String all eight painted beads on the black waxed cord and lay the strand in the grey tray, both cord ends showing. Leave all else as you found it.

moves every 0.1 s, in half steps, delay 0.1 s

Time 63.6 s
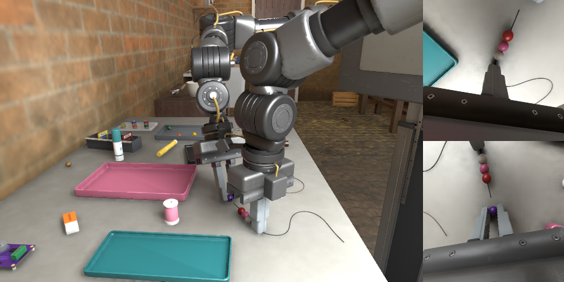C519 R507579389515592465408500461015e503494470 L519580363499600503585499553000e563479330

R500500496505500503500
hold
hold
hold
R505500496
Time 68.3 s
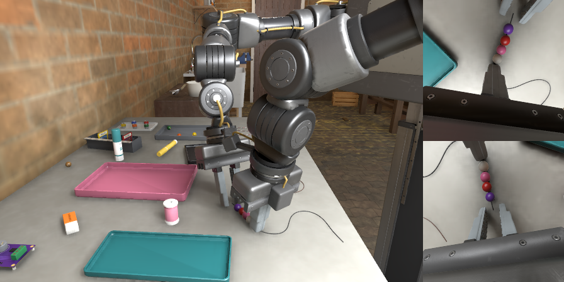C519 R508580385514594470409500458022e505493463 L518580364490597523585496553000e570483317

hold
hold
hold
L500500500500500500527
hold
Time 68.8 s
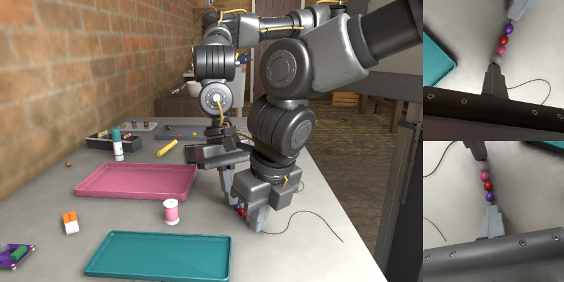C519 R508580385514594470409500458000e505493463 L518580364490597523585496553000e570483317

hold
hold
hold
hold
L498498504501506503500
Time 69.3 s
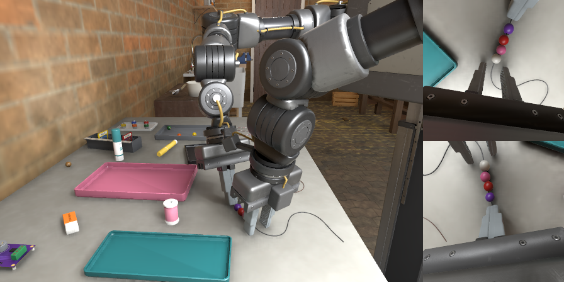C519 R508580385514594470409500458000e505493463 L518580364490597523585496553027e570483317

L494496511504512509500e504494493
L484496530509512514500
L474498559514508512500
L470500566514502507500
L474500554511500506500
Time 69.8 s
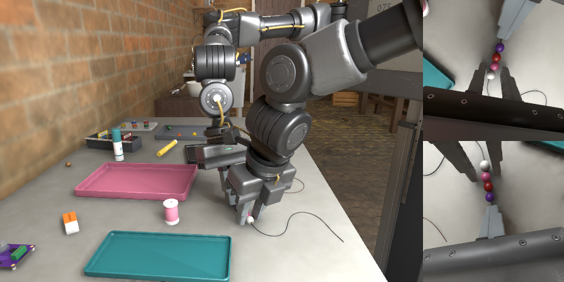C519 R508580385514594470409500458000e505493463 L514580373484594531589500546027e570485318

L485500533507500504500
hold
hold
L500500500499500502487
hold
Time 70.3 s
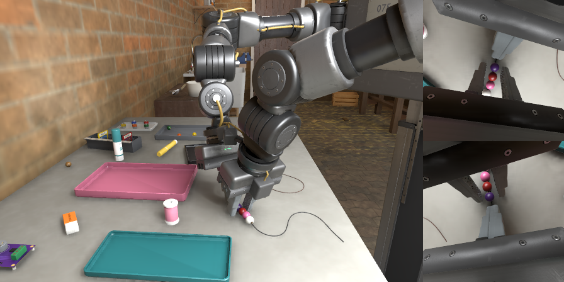C519 R508580385514594470409500458000e505493463 L511580378482592535589499546027e568488320

L500500500500500500500
hold
R502500501 L501500498
R500498509500504500500 L504498493
R496496521500508500500 L505498487
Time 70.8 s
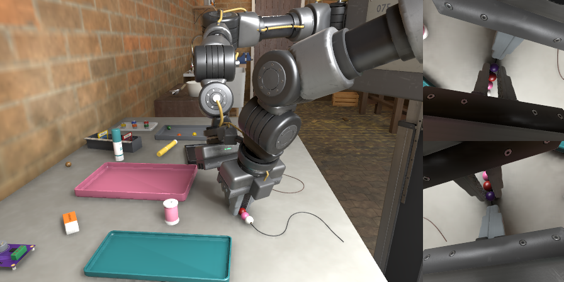C519 R508580385514594470409500458000e505493463 L511580378482592535589500546015e568488320

R493496535500510500500 L504498484
R493498544500512500500 L504498484
R491498547499512502500 L505498482
R490500549499512502500 L505500482
R493500544500510500500e494494542 L506500485e508490493
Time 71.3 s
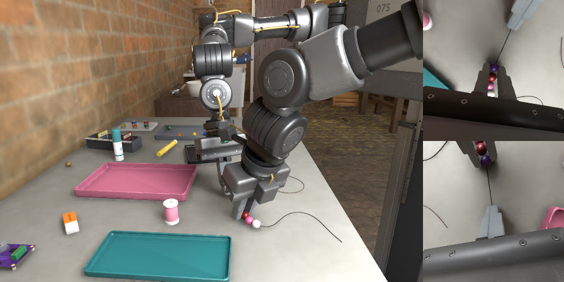C519 R506579396510594469405499467000e502493474 L512579374482592535589500546015e570487317

R495500536501510498500 L506500485e506492489
R496498521
L500500496
hold
hold
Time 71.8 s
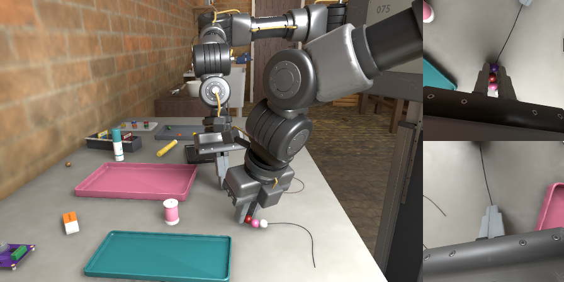C519 R505579402509594468404500473000e501492481 L513579371482592535589500546015e571486315

hold
hold
L500498500500500500512
hold
hold
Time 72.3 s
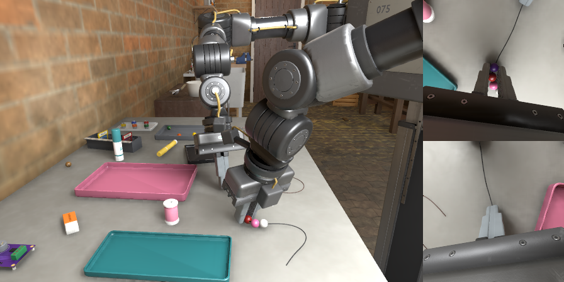C519 R505579402509595469404500473000e501492481 L513579371482592535589500546015e571486315

hold
hold
L497500510
L494498520
L493498526495502497500
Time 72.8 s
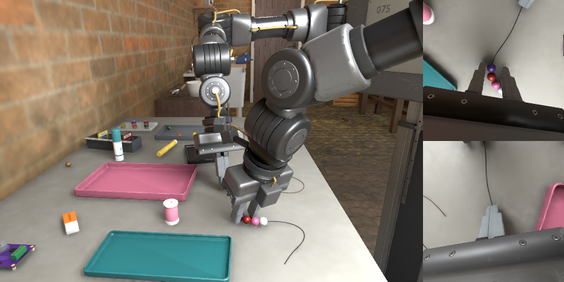C519 R505579402509595469404500473000e501492481 L513579373482592535589500546027e571486316

L494500524487504495500
L495502522476508490500
L496502521469508486500
L497504519469508486500
L498504512474508489473
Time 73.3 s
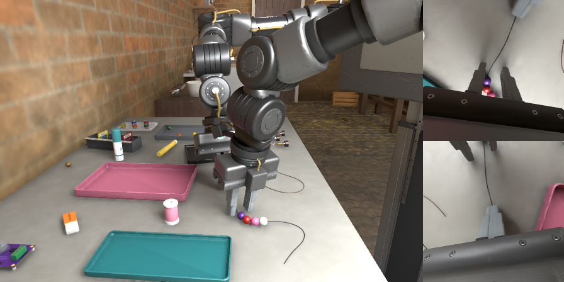C519 R505579402509595469404500473000e501492481 L511580378491598519591500541027e562483330

L501504507486506493500
hold
hold
R501500498500500500522 L501500498
hold
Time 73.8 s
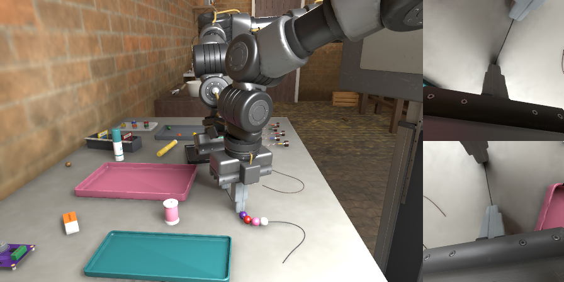C519 R505579402509595469404500473000e501492481 L511580380496599510592499538000e558481341

hold
hold
R500498500
R501478503
R499454506500502500500
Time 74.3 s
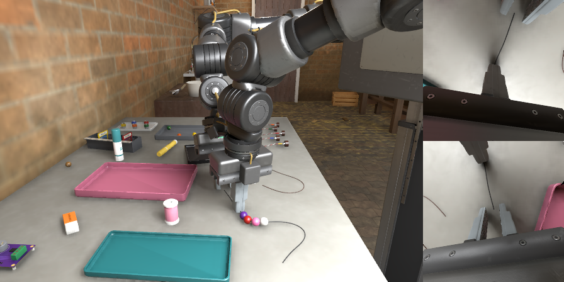C519 R505579402509595469404500473022e501492481 L511580380496599510592500538000e558481341

R494430529501512498500
R490422554503524495500
R482444587505534494500
R475474613506538497500
R471494629505542498500e515490618 L500498500504498502500
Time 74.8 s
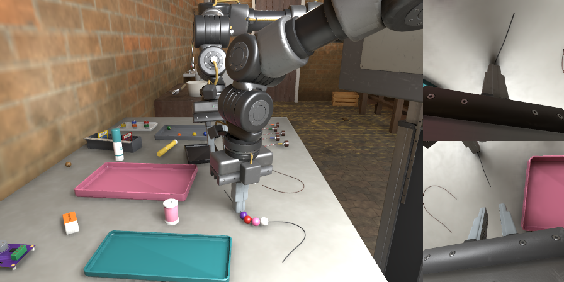C519 R502564413506595469401503488022e501483493 L511580380496599510592500538000e558481341

R470500631504544500500e523492616 L499496502511494506500e511500465
R471500629505544503500 L500494500521490511500
R472498627506542505500 L502492501530490516500
R471500629505544507500 L503492499534490518500
R469500628503544508500 L500490500532492517500
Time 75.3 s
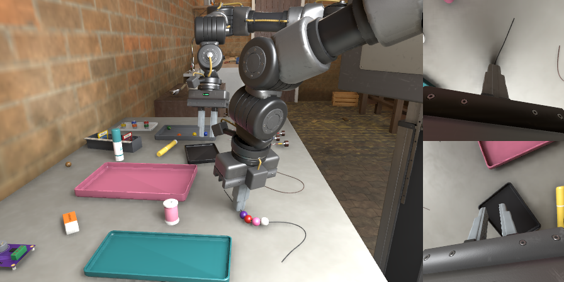C519 R493563451491596474405500532022e507482524 L511579380486596526590501544000e563483330

R470500631501544507500e559502603 L499492502528492512500
R472500627499542506500e565504597 L501494503520492508500e524518458
R472502627497542505500e568512590 L502496501512496504500
R471504625495542504500e572514583 L500498500
R477522605494542503500e564518567
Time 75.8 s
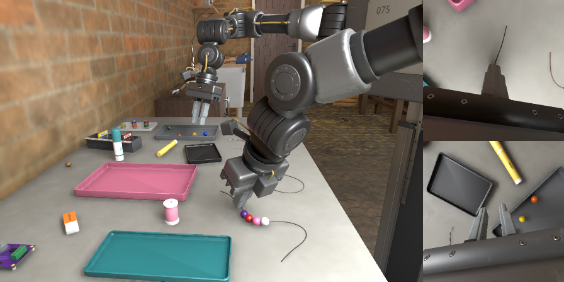C519 R486563482477595479423496564022e523484551 L511577380476588542587500550000e571489316

R483538577493538501500
R489544546494526499500
R495540522496514498500
R499524506
R500508500500502500500
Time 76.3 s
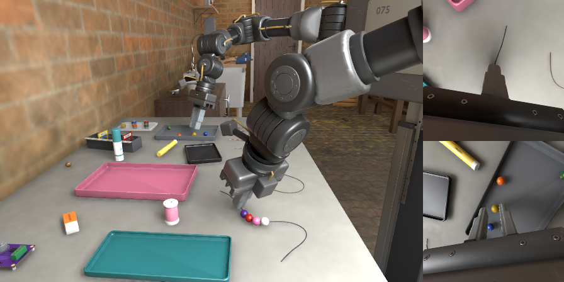C519 R481573501472594481444500583022e534489562 L511577380476588542587500549000e571489316

hold
hold
hold
hold
R500512500
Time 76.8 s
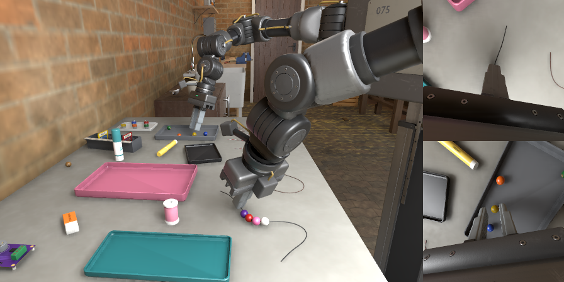C519 R481573501471594481445500583022e534489562 L511577380476588542587500549000e571489316

R501524503500498500500
R501526503
R499522502
R500514500
R500506500500500500488
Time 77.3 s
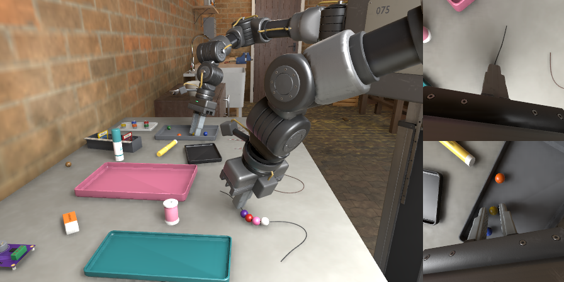C519 R481578501472594481444500583022e533491561 L511577380476588542587500549000e571489316

hold
hold
hold
R503496499
R503474495
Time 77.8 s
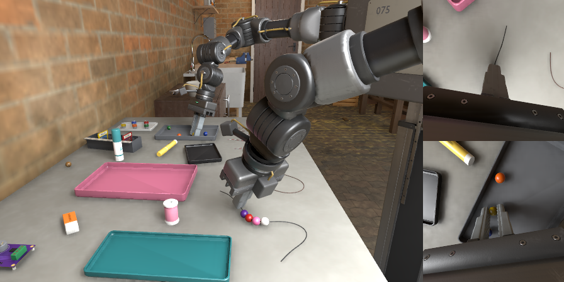C519 R481579501472594481444500583015e533491561 L511577380476588542587500549000e571489316

R506450485502496501500
R510432460506474501500
R515428431511450501500
R520450400509438496500e445468446
R526478376506430492500e427472419
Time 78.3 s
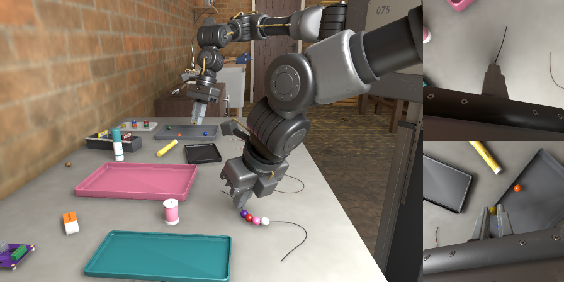C519 R484564490476595479426496567015e530487559 L511577380476588542587500549000e571489316

R527496365501426489500e426482412
R531500363495426488500e434490407
R539500365491426491500
R545498370491428495500
R555496373490434502500
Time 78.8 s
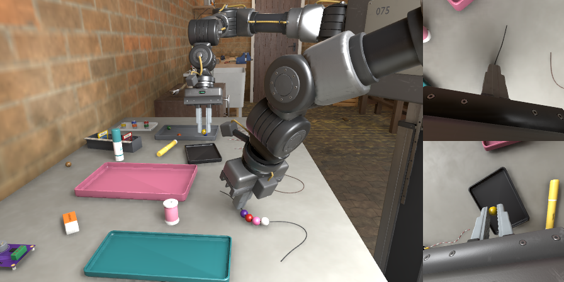C519 R493563455502595469400503505015e512483535 L511578380476588542587500549000e571489316

R561498378492446507500e464500405
R563498384495468506500e468496405
R562500386e473498396
R555504398
R545510418
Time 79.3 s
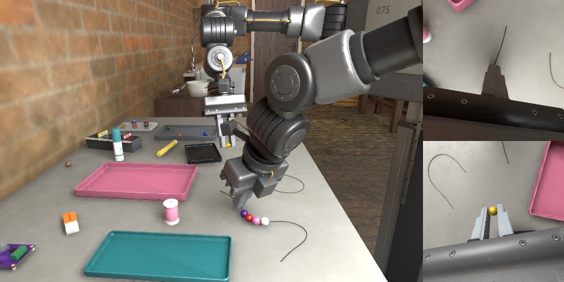C519 R508563426509594467404500472015e503482508 L511577380476588542587500549000e571489316

R528522447
R514528473
R505520491
hold
hold
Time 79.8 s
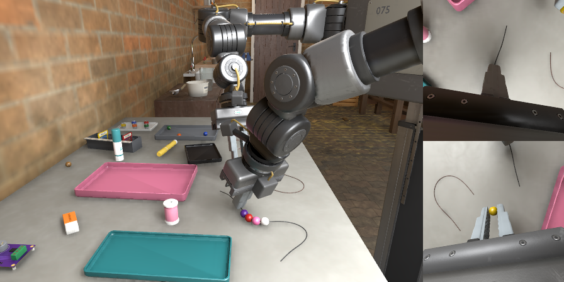C519 R515568413509594467404500473015e501487494 L511578380477588542587500549000e571489316

hold
hold
hold
hold
hold
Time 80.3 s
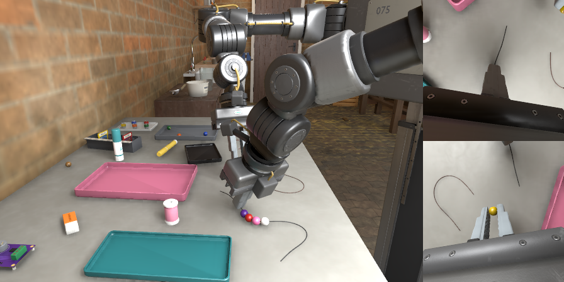C519 R515568413509594467404500473015e501487494 L511577380476588542587500549000e571489316

R501498498 L500500500505502503500
L499502502512506506500
L500502500520510508500
R501500498 L498502499526512511500
L499502502530510511500
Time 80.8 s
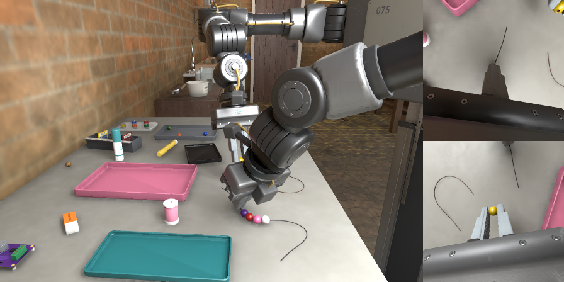C519 R515568413509594467404500473015e501487494 L511578380475581552590499544000e574492312

L501502503530510511500
L500500500523508512500
L500500500515506510500
L499498502508504506500
hold
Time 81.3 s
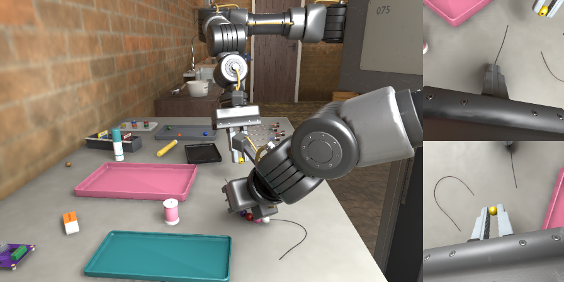C519 R515568412509594467404500473015e501487494 L511578381472566569593500537000e580502306

hold
hold
hold
hold
hold
